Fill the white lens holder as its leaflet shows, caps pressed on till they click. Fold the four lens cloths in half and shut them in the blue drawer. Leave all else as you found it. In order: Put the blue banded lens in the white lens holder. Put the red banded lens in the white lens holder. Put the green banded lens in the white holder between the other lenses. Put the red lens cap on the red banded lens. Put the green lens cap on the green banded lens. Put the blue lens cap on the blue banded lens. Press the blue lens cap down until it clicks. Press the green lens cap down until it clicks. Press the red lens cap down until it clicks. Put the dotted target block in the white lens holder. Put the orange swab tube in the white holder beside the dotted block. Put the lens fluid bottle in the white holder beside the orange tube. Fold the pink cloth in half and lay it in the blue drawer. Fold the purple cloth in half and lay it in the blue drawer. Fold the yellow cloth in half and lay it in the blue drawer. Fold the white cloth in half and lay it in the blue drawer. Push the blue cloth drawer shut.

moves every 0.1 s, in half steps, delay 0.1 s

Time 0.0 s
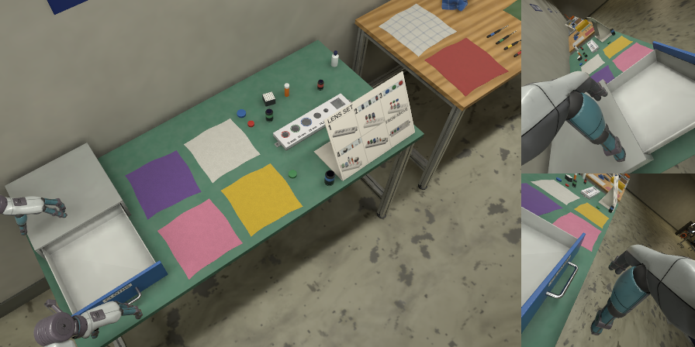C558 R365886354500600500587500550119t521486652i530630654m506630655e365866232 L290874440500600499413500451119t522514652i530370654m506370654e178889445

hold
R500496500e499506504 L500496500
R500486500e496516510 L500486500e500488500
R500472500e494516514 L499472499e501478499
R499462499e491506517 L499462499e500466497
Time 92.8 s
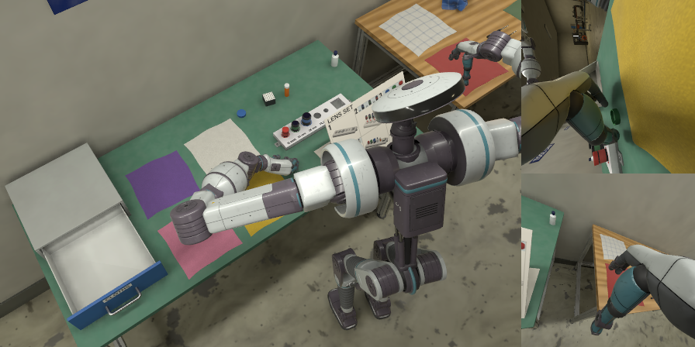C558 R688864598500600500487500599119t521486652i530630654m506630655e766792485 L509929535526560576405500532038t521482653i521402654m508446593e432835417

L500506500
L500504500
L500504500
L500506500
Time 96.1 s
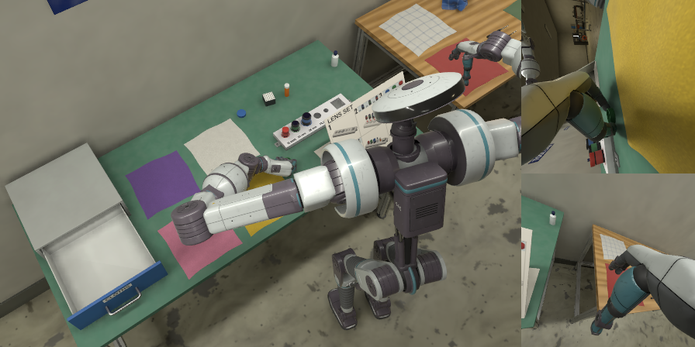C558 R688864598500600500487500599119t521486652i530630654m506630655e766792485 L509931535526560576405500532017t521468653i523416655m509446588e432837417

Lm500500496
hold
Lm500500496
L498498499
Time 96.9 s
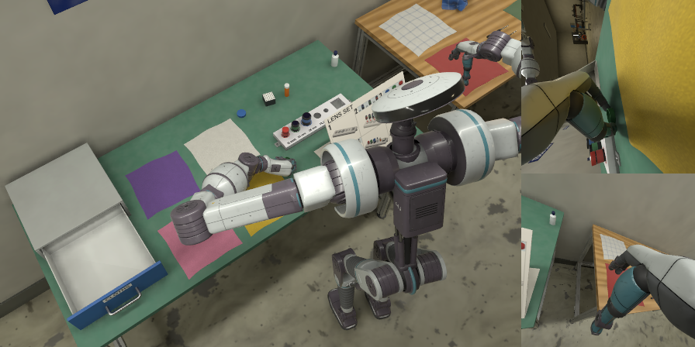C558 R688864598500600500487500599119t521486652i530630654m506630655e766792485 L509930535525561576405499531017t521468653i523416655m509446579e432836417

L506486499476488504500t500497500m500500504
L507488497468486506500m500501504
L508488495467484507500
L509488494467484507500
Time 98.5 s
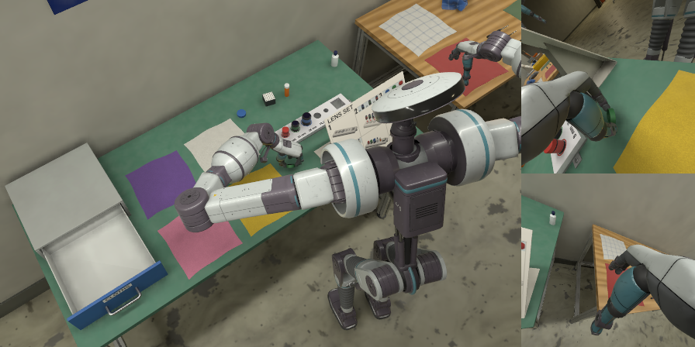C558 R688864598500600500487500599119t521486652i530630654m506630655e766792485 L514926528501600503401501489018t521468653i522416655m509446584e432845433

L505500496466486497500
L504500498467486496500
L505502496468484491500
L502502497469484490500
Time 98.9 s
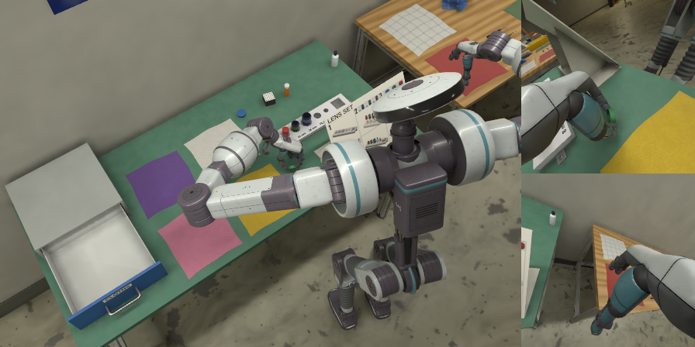C558 R688864598500600500487500599119t521486652i530630654m506630655e766792485 L515925526505598480402500478018t521468653i522416655m509446584e433849440

L500504496469484490500
L500504496469484490500
L500504496469484490500
L502504497469486490500
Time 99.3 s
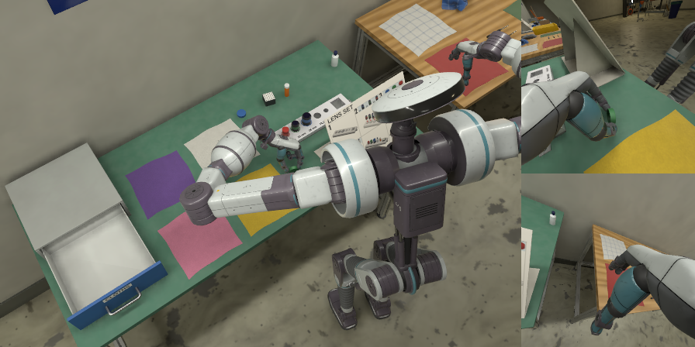C558 R688864598500600500487500599119t521486652i530630654m506630655e766792485 L516926524516590459406502466018t521468653i522416655m509446584e434853443

L502506494469486490500
L502506494470484488500
L502506494469484485500e505510508
L500506493470486484500
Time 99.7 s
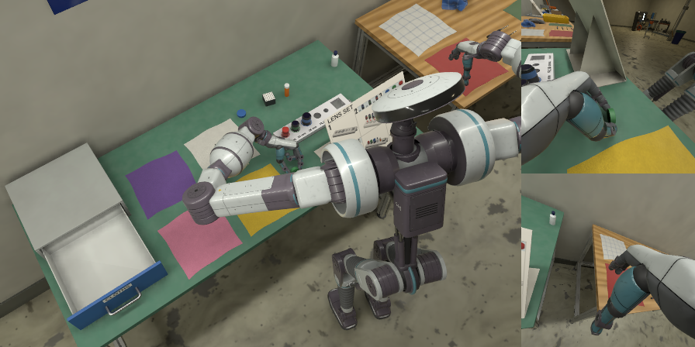C558 R688864598500600500487500599119t521486652i530630654m506630655e766792485 L517926523529577443410501456018t521468653i522416655m509446584e435857445

L500506493473486483500
L501508491473484483500
L501508491471484482500
L501508491471484482500
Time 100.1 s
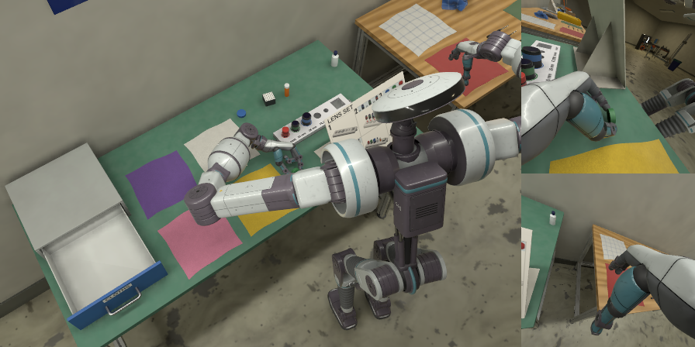C558 R688864598500600500487500599119t521486652i530630654m506630655e766792485 L517926521544560433416502446018t521468653i522416655m509446584e437859446

L501510491474484481500
L501508491476486482500
L501508491476488485500
L500506493483492489500
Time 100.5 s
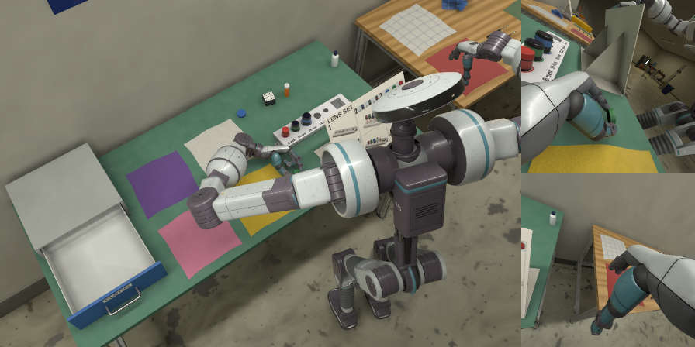C558 R688864598500600500487500599119t521486652i530630654m506630655e766792485 L518927519558540429422501437018t521468653i522416655m509446584e438863444

L500504496490494494500
L501502498495496497500
L501502498
hold
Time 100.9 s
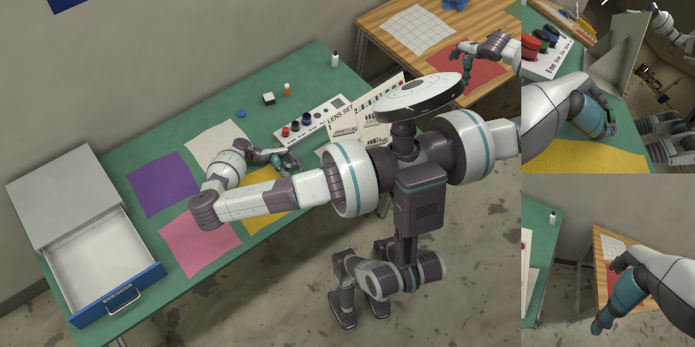C558 R688863598500600500487500599119t521486652i530630654m506630655e766791485 L518928518563532429425500434018t521468653i522416655m509446584e439865443

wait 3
L500502500
L500504500
L500506500
L500506500
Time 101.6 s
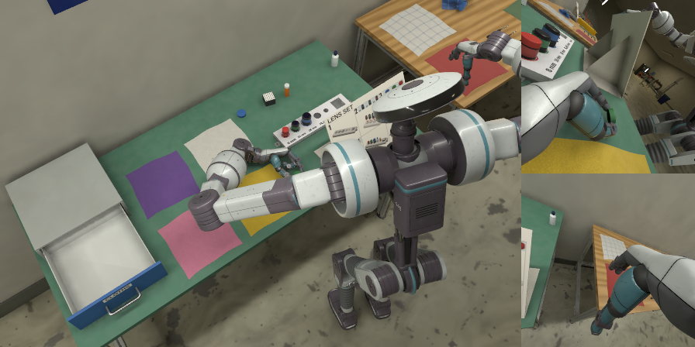C558 R688864598500600500487500599119t521486652i530630654m506630655e766792485 L518928518563533429425500434018t521468653i522416655m509446584e439865443

L500504500
L500504500
L500504500
hold
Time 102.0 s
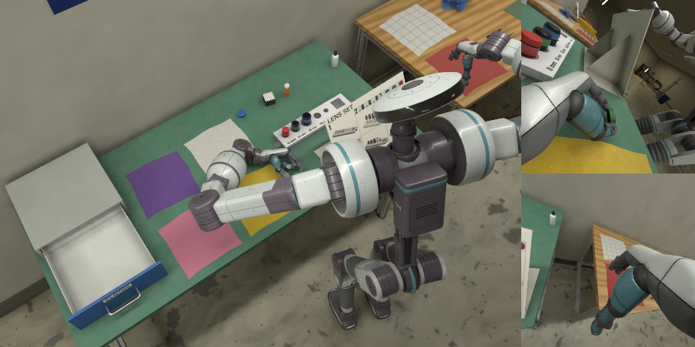C558 R688864598500600500487500599119t521486652i530630654m506630655e766792485 L518929518563533429425500434018t521468653i522416655m509446584e439866443

hold
Lt501498499m500500501
Lt500499500i500501500
Lt500501500i500499500m500500499
Lm500500499
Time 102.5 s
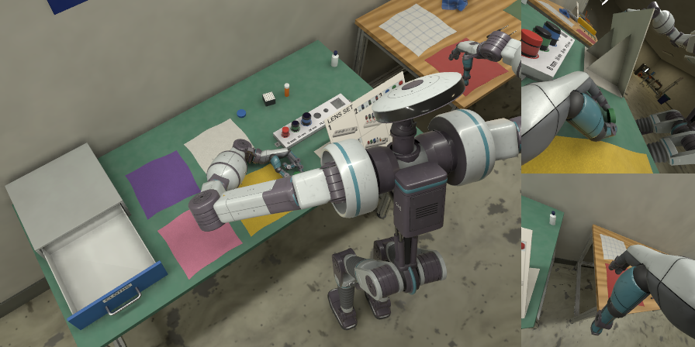C558 R688864598500600500487500599119t521486652i530630654m506630655e766792485 L518930518563533429425500434018t522469653i522415655m509446584e439866443

Lt500501500i500499500
Lt500501500i500499500
Lt500503500i500497500
Lt500506500i499494500m500500502
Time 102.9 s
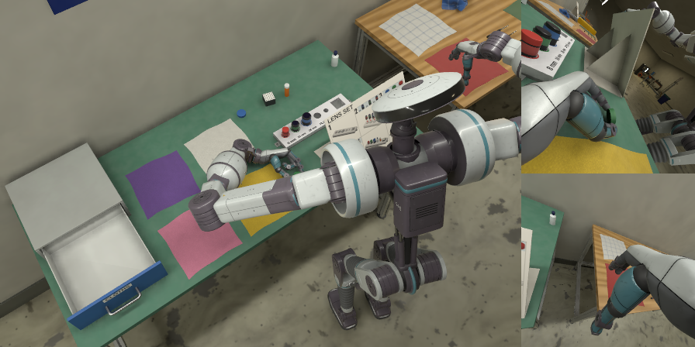C558 R688864598500600500487500599119t521486652i530630654m506630655e766792485 L518930518563533429425500434020t521470653i522414655m509446583e439866443

Lt500508500i499492499m500500506
Lt500510500i499491499m500500507
Li499493500m500500506
Li500496500m500500504
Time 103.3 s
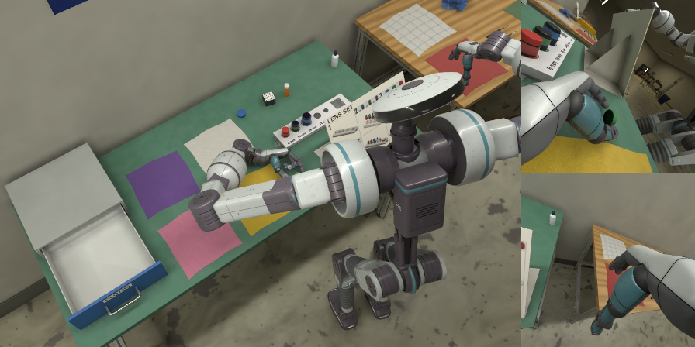C558 R688864598500600500487500599119t521486652i530630654m506630655e766792485 L518930518563533429425500434032t521478653i522406655m509446589e439866443

hold
hold
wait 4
L500496500503500502500
L499488502507502504500
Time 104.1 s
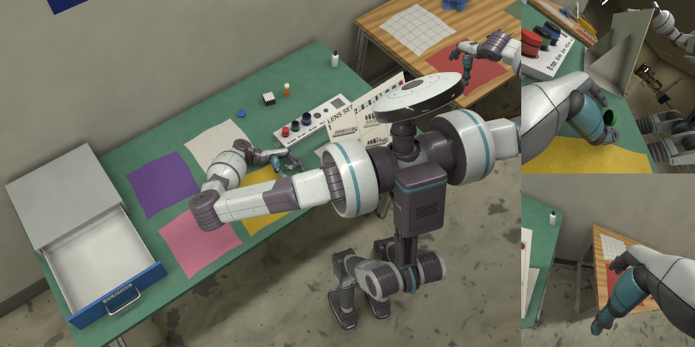C558 R688864598500600500487500599119t521486652i530630654m506630655e766792485 L518930518563533429425500434038t521482653i521402655m509446593e439866443

L499476502512504510500e486472496
L501466503516504515500e481460493
L502460501523504519500
L501460498527506522500
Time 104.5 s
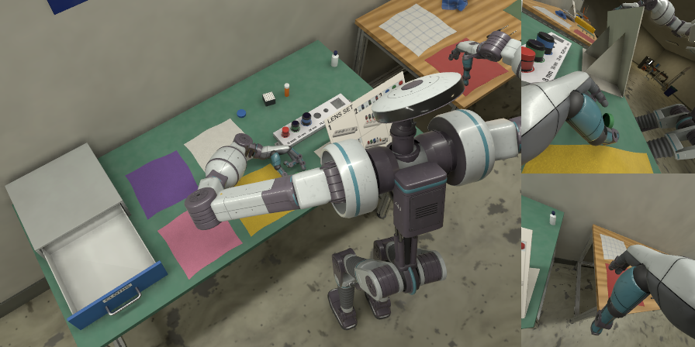C558 R688864598500600500487500599119t521486652i530630654m506630655e766792485 L518925518558544431423500436038t521482653i522402655m509446593e437861442

L499466494528506523500
L498472492528506520500
L494476484528506520500
L491478477530508519500
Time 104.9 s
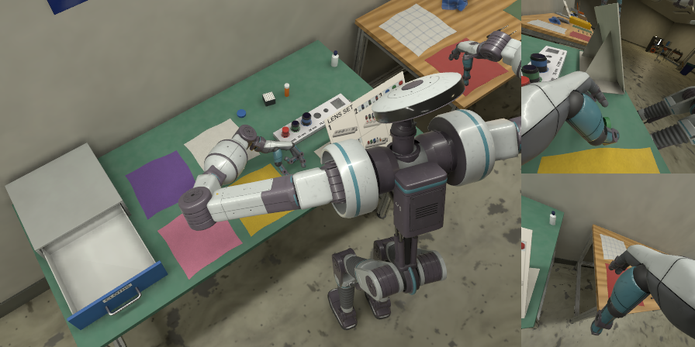C558 R688864598500600500487500599119t521486652i530630654m506630655e766792485 L518919517546566440420500440038t521482653i522402655m509446593e434852438

L488480471530508519500
L487484468528506520500
L488486466528506520500
L493488467529508518500
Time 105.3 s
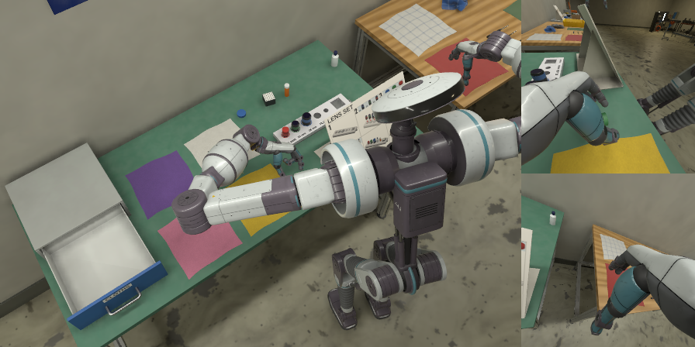C558 R688864598500600500487500599119t521486652i530630654m506630655e766792485 L514916512532583454417500444038t521482653i522402655m509446593e431840429

L499494471530508519500
L506500475530506519500
L511516476529506518500
L513530480527506517500
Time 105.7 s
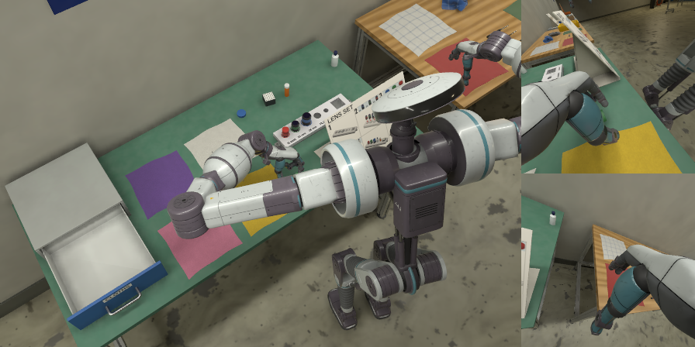C558 R688864598500600500487500599119t521486652i530630654m506630655e766792485 L514916507517594472414500448038t521482653i522402655m509446593e430829420

L509540486520504510500
L502538497
L500532500
L501522503
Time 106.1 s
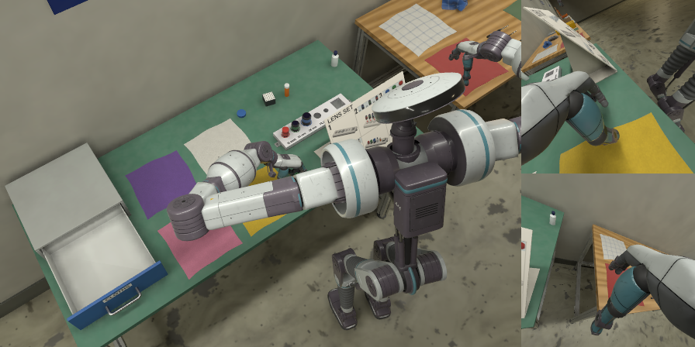C558 R688864598500600500487500599119t521486652i530630654m506630655e766792485 L515924505511598482413500450038t521482653i522402655m509446593e431827417

L500512500
hold
hold
hold
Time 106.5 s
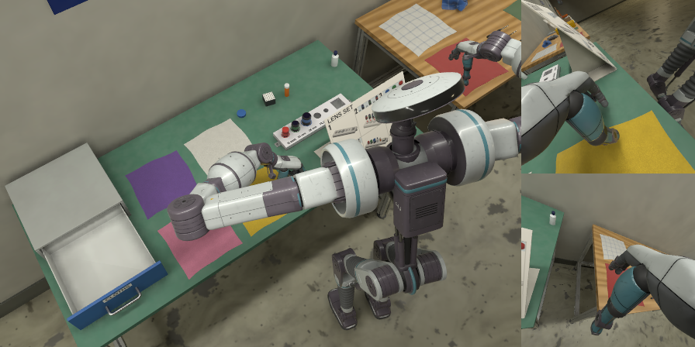C558 R688863598500600500487500599119t521486652i530630654m506630655e766792485 L515926505511598482413500451038t521482653i522402655m509446593e431829418

L498500503
L496500507
L495498508
L495498508
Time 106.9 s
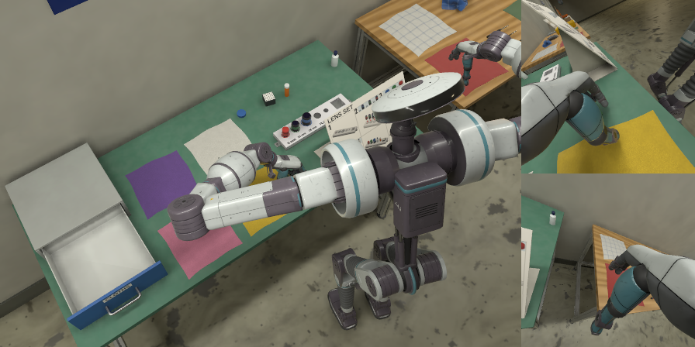C558 R688864598500600500487500599119t521486652i530630654m506630655e766792485 L515926506511598482413500450038t521482653i522402655m509446593e431829418

L495500508
L495500508
L495500508
L495500508
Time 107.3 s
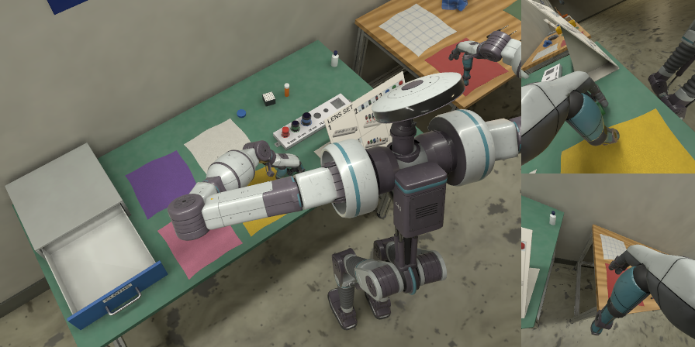C558 R688864598500600500487500599119t521486652i530630654m506630655e766792485 L513926508511598482413500450038t521482653i522402655m509446593e431830419

L495500508
L495500508
L495500508501502503500
L493500507
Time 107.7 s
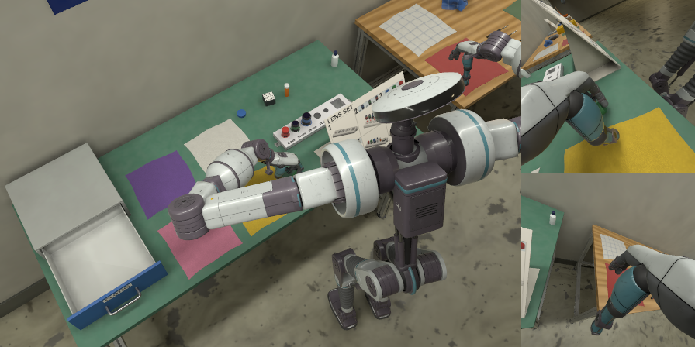C558 R688864598500600500487500599119t521486652i530630654m506630655e766792485 L512926509511598482413500450038t521482653i522402655m509446593e431830419

L493500507500500500500
L495500508
L495500508
L495500508
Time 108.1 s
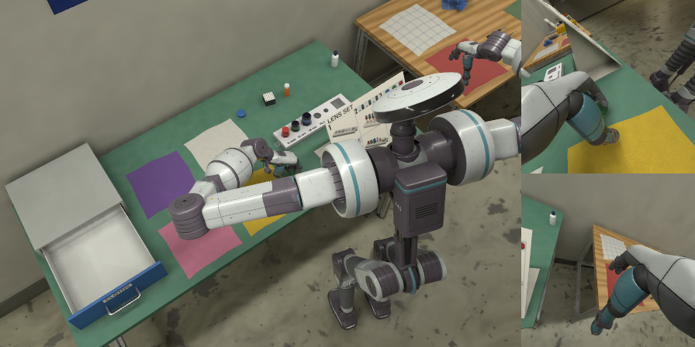C558 R688864598500600500487500599119t521486652i530630654m506630655e766792485 L511926511510598482413500451038t521482653i522402655m509446593e431831420

L495500508
L495498508
hold
L499500502
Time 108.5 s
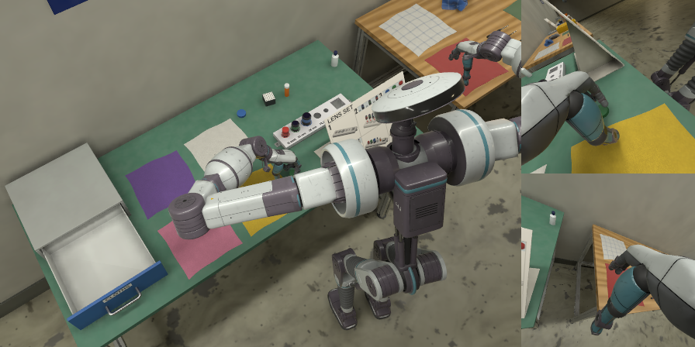C558 R688864598500600500487500599119t521486652i530630654m506630655e766792485 L510925513510598482413500451038t521482653i522402655m509446593e431832421

hold
hold
L502494501502504501500t500497500i500502500
L506490502503508502500t500496500
L511486505505514503500t500493499i500506499m500500498
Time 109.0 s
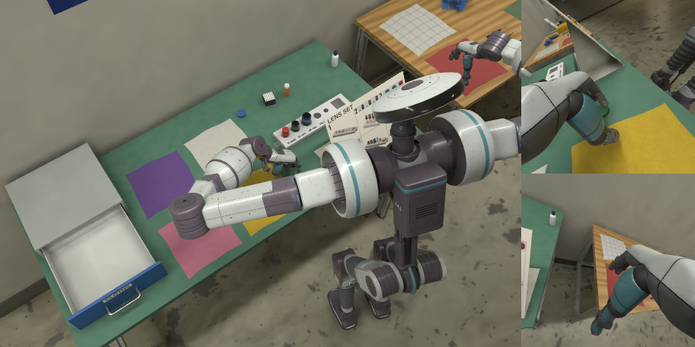C558 R688864598500600500487500599119t521486652i530630654m506630655e766792485 L510925513510598482412500452037t521482653i522402655m509446593e431832421

L515486507507520504500t500499500i500501500m500499500
L514490511508524503500m500500501e499516523
L514496516510526504500
L513502517511528502500
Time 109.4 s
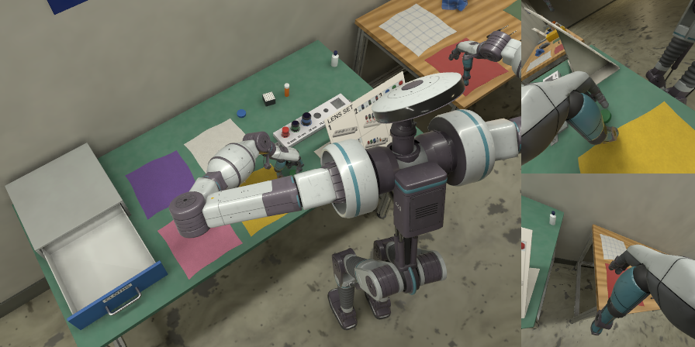C558 R688863598500600500487500599119t521486652i530630654m506630655e766792485 L512923514505599486407500464032t521478653i522405654m509446592e430835424

L513504517509528501500
L511504516510526504500
L510506514510526504500
L508510510511526502500
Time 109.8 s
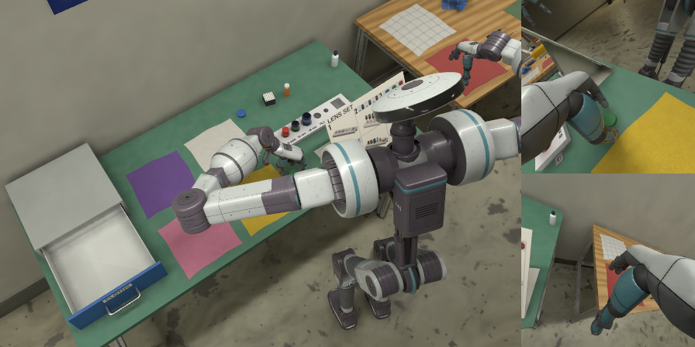C558 R688864598500600500487500599119t521486652i530630654m506630655e766792485 L515923518502600493402500483033t521479653i522404655m509446593e431841430

L507514507509524501500
L505518503506516502500
L504516500504510500500
L501510498
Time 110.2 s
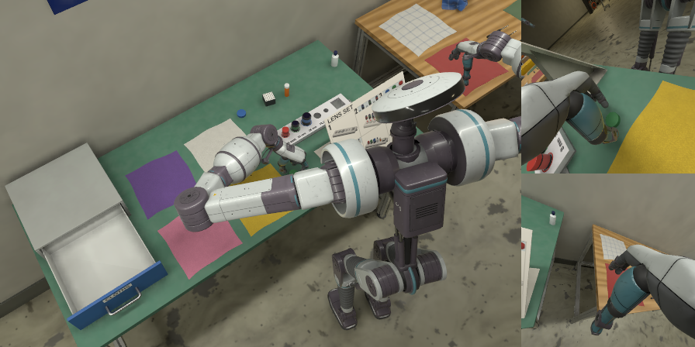C558 R688864598500600500487500599119t521486652i530630654m506630655e766792485 L516926520500600499400500499033t521479653i522404655m509446593e432845433

hold
L500500500
hold
hold
L501502503
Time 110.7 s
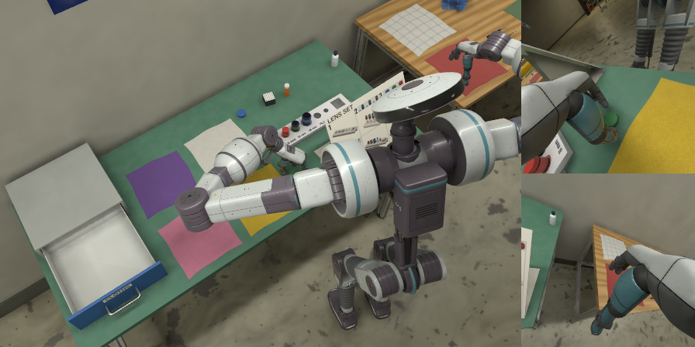C558 R688864598500600500487500599119t521486652i530630654m506630655e766792485 L516927520500600500400500501033t521479653i522404655m509446593e432846434

L500502504
L500504504
L501504503
L501504503
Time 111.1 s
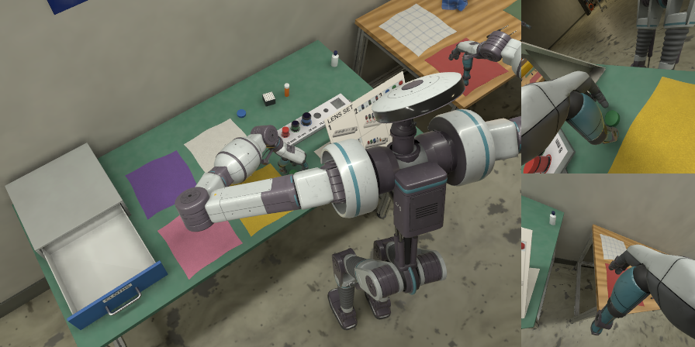C558 R688864598500600500487500599119t521486652i530630654m506630655e766792485 L516928521500600500400500501033t521479653i522404655m509446593e432846434

L501504503
L500504500
L500506500
L500506500
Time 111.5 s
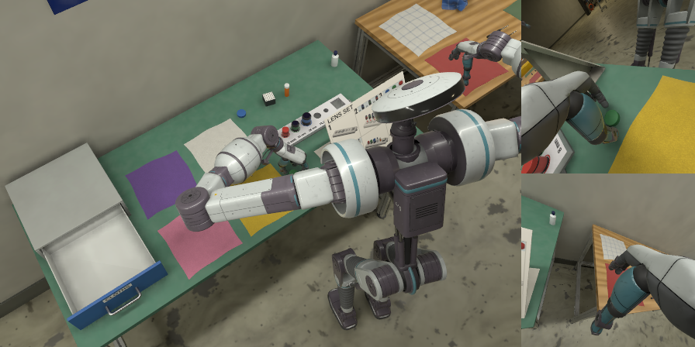C558 R688864598500600500487500599119t521486652i530630654m506630655e766792485 L517929521500600500400500501033t521479653i522404655m509446593e432847435

L500506500
L500504500
L500506500
L500506500
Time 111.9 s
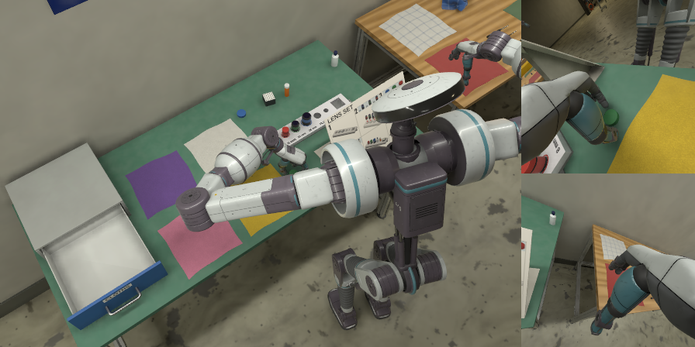C558 R688864598500600500487500599119t521486652i530630654m506630655e766792485 L517930521500600500400500501033t521479653i522404655m509446593e432848435

L500500500
hold
hold
Li500501500
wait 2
Lt500498500i500502500
L498500499t500495500i500505500
hold
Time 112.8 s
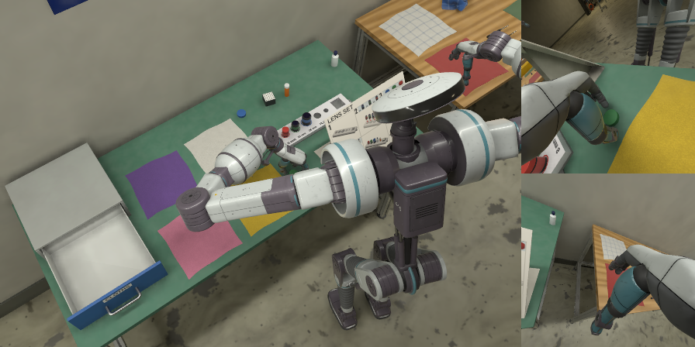C558 R688864598500600500487500599119t521486652i530630654m506630655e766792485 L517930521500600500400500501033t521478653i522405655m509446593e432848435

Lt500495500i500505500
Lt500496500i501505500
Lt500496500i501505500
Lt500496500i501505500
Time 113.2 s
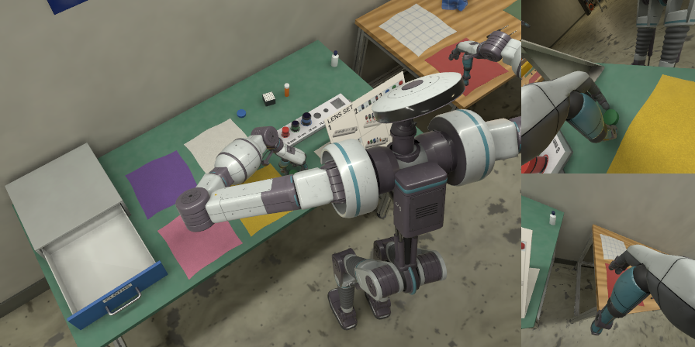C558 R688864598500600500487500599119t521486652i530630654m506630655e766792485 L517930521500600500400500501024t521473653i522410655m509446593e432847434

Lt500495500i500505500
Lt500495500i500505500
Lt500495500i500505500
Lt500498499i500503499m500500499
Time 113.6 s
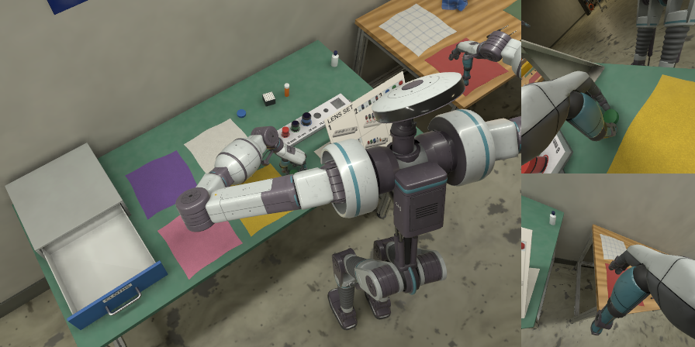C558 R688864598500600500487500599119t521486652i530630654m506630655e766792485 L517930521500600500400500501018t521468654i522414655m509446593e432847434

L499502502t500494498i501507498m500500497
Li501508498m500501496
Lt500492499m500500496
Lt501493499m500500496
Lm500500496
Lm500500496
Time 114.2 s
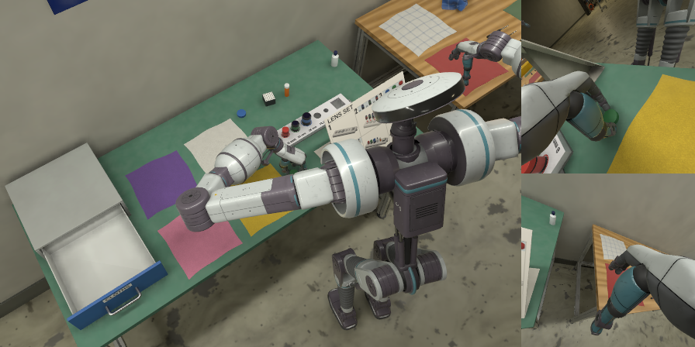C558 R688864598500600500487500599119t521486652i530630654m506630655e766792485 L517930521500600500400500501017t521468653i523415655m509446588e432848435

hold
Lm500500496
L500500500
L500496500m500500496
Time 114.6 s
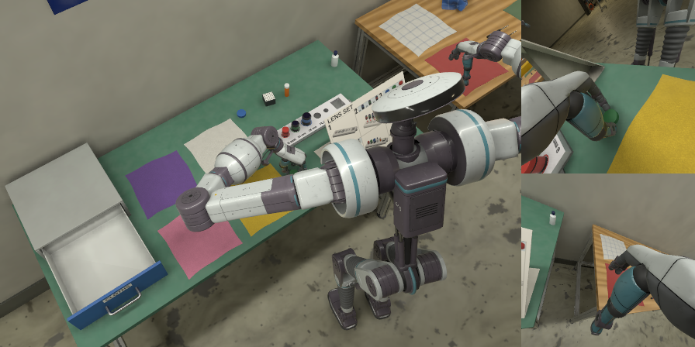C558 R688864598500600500487500599119t521486652i530630654m506630655e766792485 L517930521500600500400500501017t521468653i523415655m509446584e432848435

L499494502
L499490502
L501490503m500498498
L501490503
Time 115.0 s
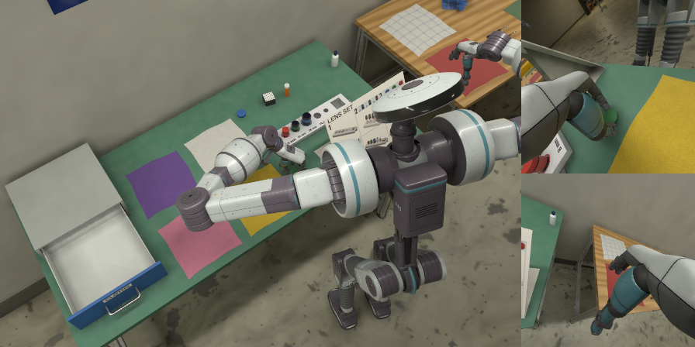C558 R688864598500600500487500599119t521486652i530630654m506630655e766792485 L516929521500600500400500501017t521468653i523416655m509446580e432847435

L502492501
L500494500
hold
hold
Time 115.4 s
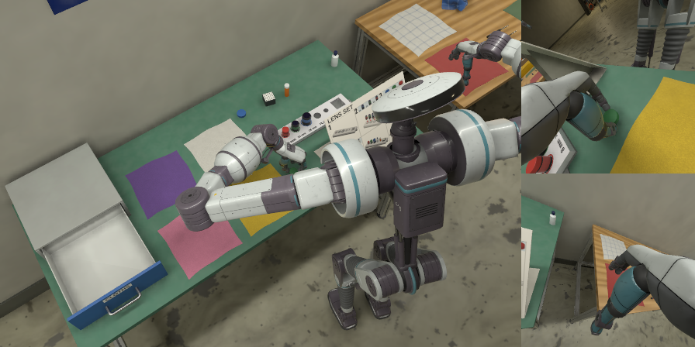C558 R688864598500600500487500599119t521486652i530630654m506630655e766792485 L517927521500600500400500501018t521468653i523416655m509444578e432847435

hold
L501494506
L501488513
L501476524
L503466537
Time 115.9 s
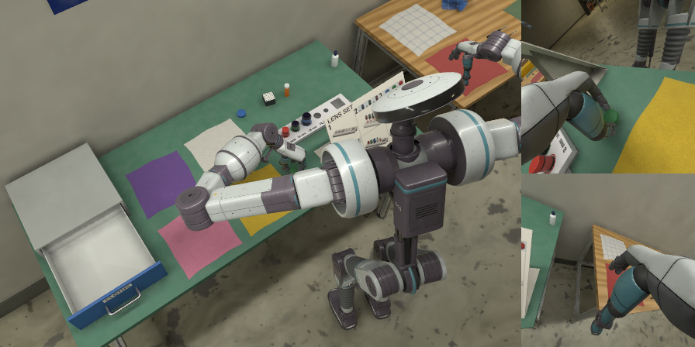C558 R688863598500600500487500599119t521486652i530630654m506630655e766792485 L517925523500600500400500501018t522468653i523416655m509444578e432847435

L504460550
L504462557
L505466563
L506468565
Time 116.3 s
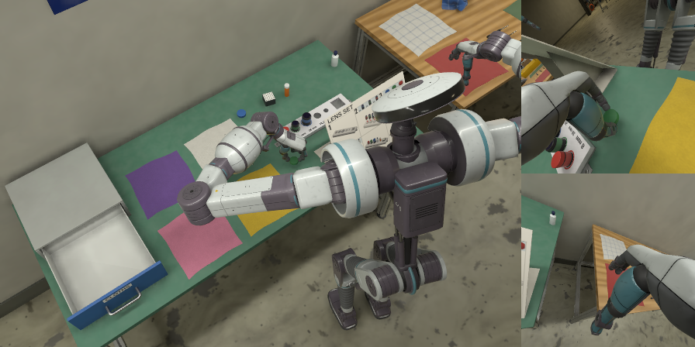C558 R688863598500600500487500599119t521486652i530630654m506630655e766792485 L517918532500600500400500501018t522468653i523416655m509444578e433850443

L507472568
L507474571499500502500e516518569
L509478572e517516570
L508482574e518518568
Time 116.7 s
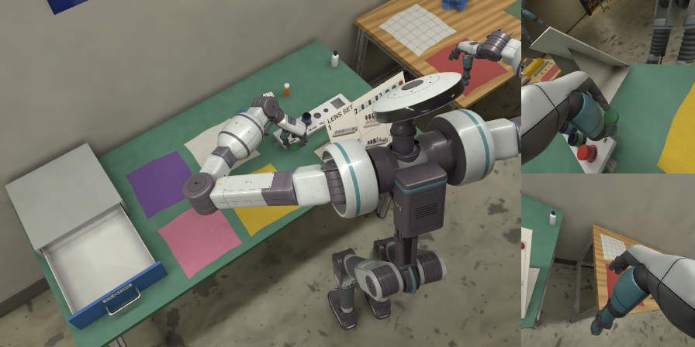C558 R688863598500600500487500599119t521486652i530630654m506630655e766792485 L519912546500600499400500501018t522468653i523416655m509444578e436855455

L508490574e522520566
L507494575e524518567
L504498576
L505504574
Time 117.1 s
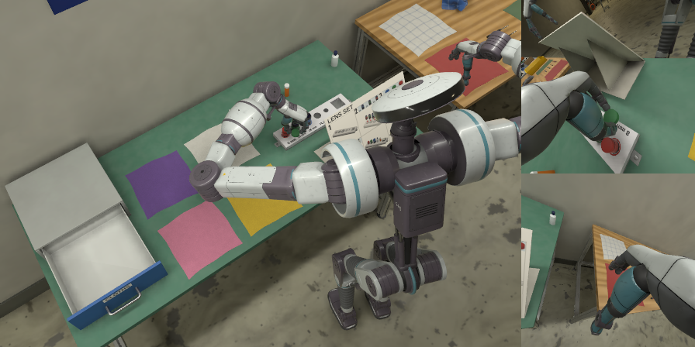C558 R688863598500600500487500599119t521486652i530630654m506630655e766792485 L520909562500600499400500501018t522468653i523416655m509444578e440859470

L503504566
L502508549
L501514529
L500516514
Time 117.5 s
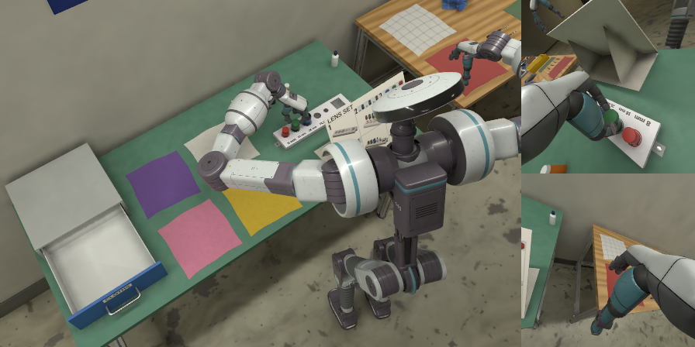C558 R688864598500600500487500599119t521486652i530630654m506630655e766792485 L521911575500600499400500501018t522468653i523416655m509444578e446862481

L498512506
hold
hold
hold
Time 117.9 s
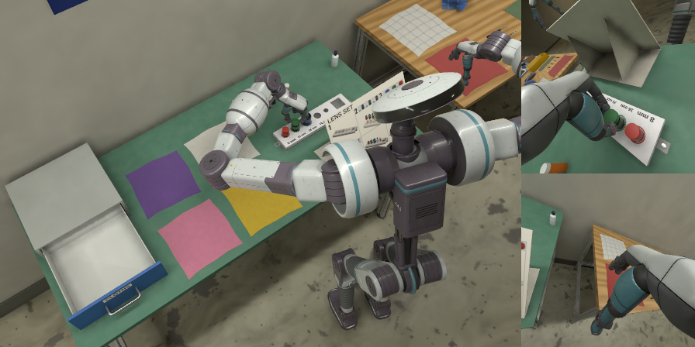C558 R688863598500600500487500599119t521486652i530630654m506630655e766792485 L521913577500600499400500501018t522468653i523416655m509444578e447863483

hold
L502500501501500498500
hold
L499502502
hold
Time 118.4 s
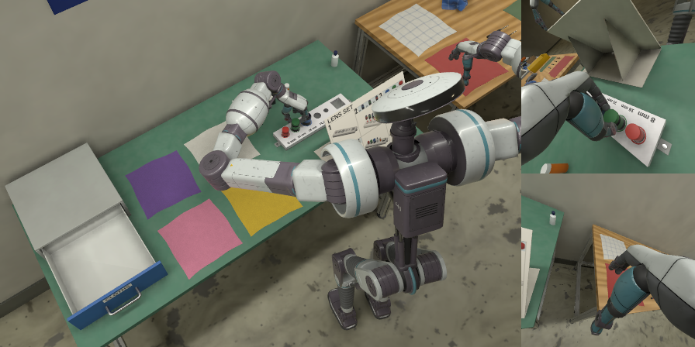C558 R688864598500600500487500599119t521486652i530630654m506630655e766792485 L521913577500600500400500501018t522468653i523416655m509444578e447863482

L500502500
hold
L500504500
L500504500
L500504500
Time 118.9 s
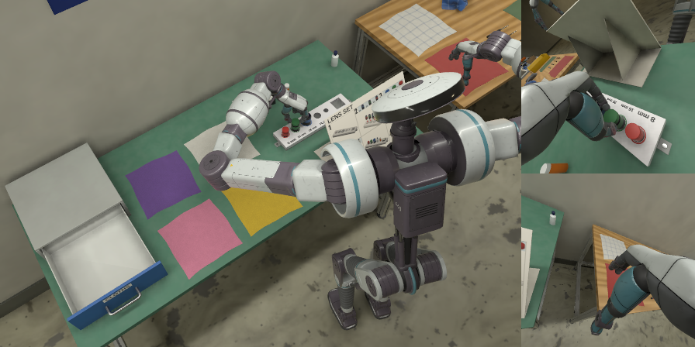C558 R688864598500600500487500599119t521486652i530630654m506630655e766792485 L521913577500600500400500501018t522468653i523416655m509444578e447864482

L500504500
L500506500
L500506500
L500504500
